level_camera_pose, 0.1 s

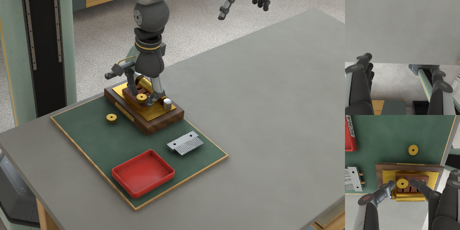R -12 749 939, -4 100 4, -74 -6 67, 32, tips 0 -26 145, 23 100 132, 0 24 147, -23 103 129. L 254 652 1242, 0 100 0, -80 0 -60, 126, tips 0 76 145, 23 -74 147, 0 -74 147, -23 -74 147. Base. Camera 830, 6 65 76, 100 -8 0
R497687485496600504426494567032t500500500i500500500m500500500r500500500 L564663560500600500420500440126t500500500i500500500m500500500r500500500 B500500500

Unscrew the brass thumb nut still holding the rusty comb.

R497687485496599510469490594032i500503497m500501500
